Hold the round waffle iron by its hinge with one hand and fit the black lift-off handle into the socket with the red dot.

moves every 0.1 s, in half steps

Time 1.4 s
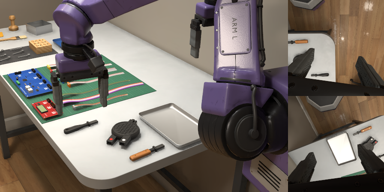C527 R546592493500600500407500463094e630536485 L465611452500600500407500463094e541526432

hold
R501504501500504500500 L503504509500502500500
R501510504500508503500 L508510520500506500500
R502522511501520504500 L517522547503512500500
R504536519501532507500 L528538577504520499500
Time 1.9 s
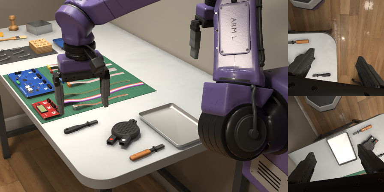C527 R546593493499600500406499467094e630536486 L466612455500600500406500465094e541526432

R503550524501546510500 L539552606506528497500
R505558528501554513500 L548562625506534497500e482518528
R506562530499558514500 L550566636507538499500e478522532
R506564530498558515500 L553568639508540500476e469522531
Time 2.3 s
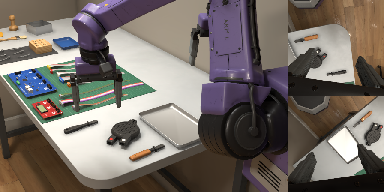C527 R547603498493600502400493495094e634538490 L473622474501600503402502483094e539529437

R506564530498558515500 L553570639508540500500e463528537
R506564530497558517500 L554570641510538499500e466538545
R505566531497560517500 L552570641510538499500
R505564531494560517500 L552574641511538500500
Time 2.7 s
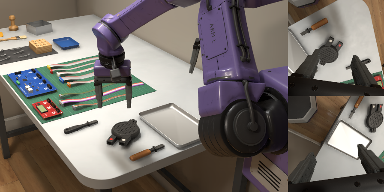C527 R548614503485599504406484529094e638540494 L483634498503600507400503505070e533535445

R506564530494558517500e515512516 L549578635510538502500
R506562530492556515500e514510515 L547584623510538502500
R505554526492550515500e511510512 L539584603508534500500
R505546523492542512500e510510510 L530582579508528500500
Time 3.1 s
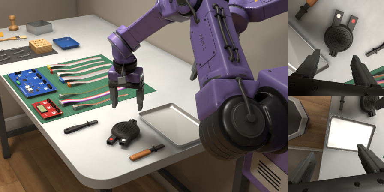C527 R549623507478597506420479556094e640542497 L490646517504599510403502525070e530548456

R504534516494532511500 L519570553507520502500
R504524510496522507500 L510552531506514503500
R503514506498512504500 L505530514504508502500
R501506501 L501514504
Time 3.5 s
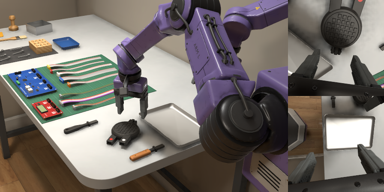C527 R549629510474596508433476571094e641543498 L494657526505599512407500536070e528556460

hold
hold
hold
L500502500500500500467
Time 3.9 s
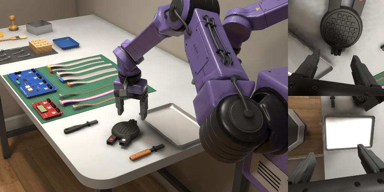C527 R549629510474596508434476571094e641544498 L494658526505599513407500537070e528556460

L500512503
L501524504
L503536506
L503542506500502500500
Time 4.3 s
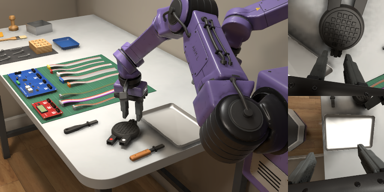C527 R549629510474596508434476571094e641543498 L494661526505599513407500537037e527558461

L503538506
L503528503
L501514501
hold
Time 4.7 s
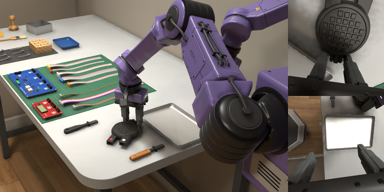C527 R549629510474596508433476571094e641543498 L494667527505599513407500538037e526562463

hold
L500500500500500500463
hold
hold
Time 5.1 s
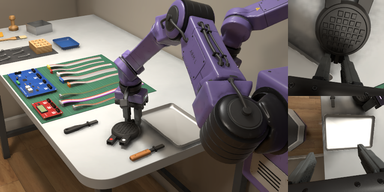C527 R549629510474596508433476571094e641543498 L494667527505599513407500538026e526562463

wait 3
L504500496500504500500
L509500489500510500500
L521500478500522500500
L529500467500532500500e513474491
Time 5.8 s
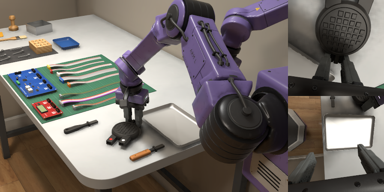C527 R549629511474596508433476571094e641544498 L495667526506599513409500543026e526560462

L538500459500538500500e515470489
L540500458500540500500e512468486
L538500459500540500500
L535500462500538500500
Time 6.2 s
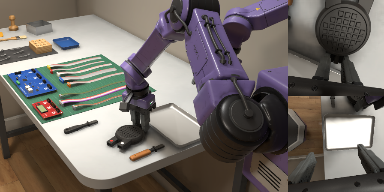C527 R549629510474596508433476571094e641543498 L502667519509599511422500562026e528555460

L527500470500530500500
L521500478500520500500
L512500489500510500500
L506500495
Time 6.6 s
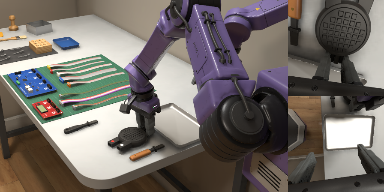C527 R549629510474596508433476571094e641543498 L505667515510599510432500573026e528552458

hold
hold
hold
R490504501 L500500500500500500511
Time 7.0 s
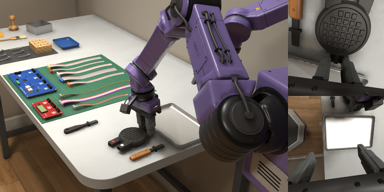C527 R549629510474596508433476571094e641543498 L505667515510599510432500573027e528552458

R479510501 L500498500
R457520501 L497482500
R439528502 L492460497
R422536501 L470432495499502501500
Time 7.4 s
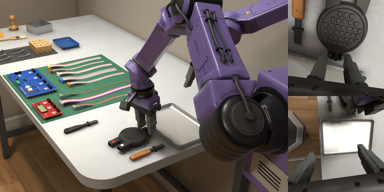C527 R544632511474596508433476571094e635546498 L505664515510599510432500573037e528550457

R414540501501500501476 L445418494497502503500
R411542501 L407438497494506505500
R411544504 L375472504493508507511e449526504
R411548504 L351502507493510510500e433556516
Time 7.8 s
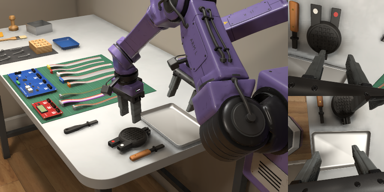C527 R527640511474596508433476571070e621555498 L489654514507600507435500576048e524548454

R412552505 L343516510493510510500e424574519
R415554505 L341520508493510510500e417586514
R422552504501502501500 L344518509493510510500e418598508
R433550502 L355518506494508508500
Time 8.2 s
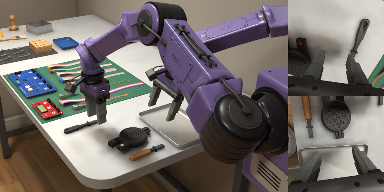C527 R515648512474596508434476571070e608567494 L466656516503600502439500579048e510562457

R448548502 L375516507496506507500
R466540504 L406512505497504506500
R480528505 L438508503
R491516503e494526500 L467502503
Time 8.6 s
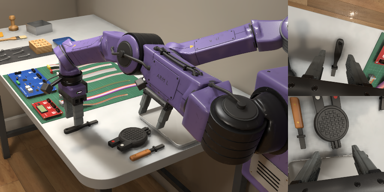C527 R508655513474596508434476571070e601577491 L448659518501600499441501581048e500578456

Re500514503
hold
hold
hold
R499508501500500500467 L500510500500502500483
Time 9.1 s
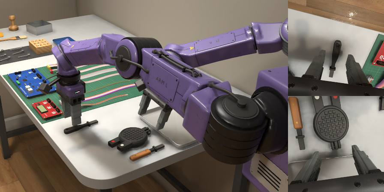C527 R507656513473596509434475571070e600579491 L446659518500600500441500581048e498581456

R496518501 L501518501
R491532503e493536496 L501530501500500500500
R489540502e489548494 L500536503
R487540504e488554492 L500538500
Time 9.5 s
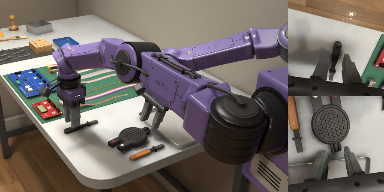C527 R506660513474596508434476571037e599584490 L447663518500600500442500581031e498584456

R490536504e492550494 L500534500
R494526503 L500524500
R497518503 L500516500
R499510501500500500500
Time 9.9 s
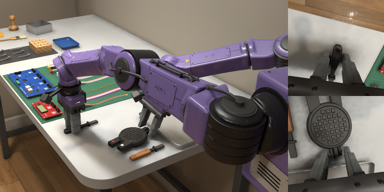C527 R505665514474596508434476571037e598590489 L446667518500600500441500581031e498588456

hold
hold
hold
R501500501500500500463 L500500500500500500469
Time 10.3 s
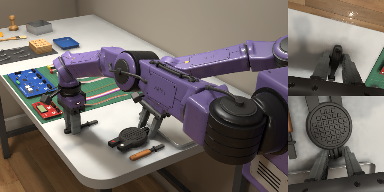C527 R505666514474596508434476571037e598591489 L446668518500600500441500581031e498589456

hold
hold
hold
R499504501
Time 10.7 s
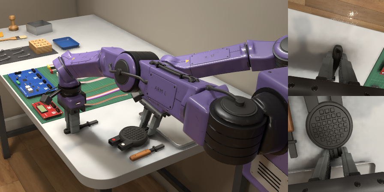C527 R505665514474596507434477571027e597591489 L446668518500600500441500581018e498589456

hold
hold
L500490500
L501478499
L505468490501500501500
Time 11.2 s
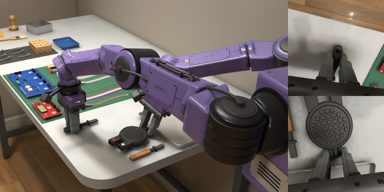C527 R505665514474596507434477571027e597591489 L446666518500600500441500581018e498587456

L509464475501498501500
L517466448501494504500
L527472423501492504500
L533482404503490506500e543372482
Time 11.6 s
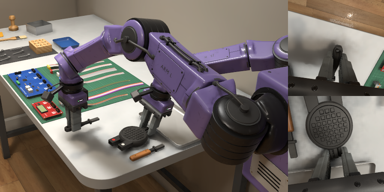C527 R505665514474596507434477571027e597591489 L449661509498600502439497579018e501570455

Re504508504 L538490394503490506500
L538496388503490506500
L537500390501490504500
L536502395501490504500
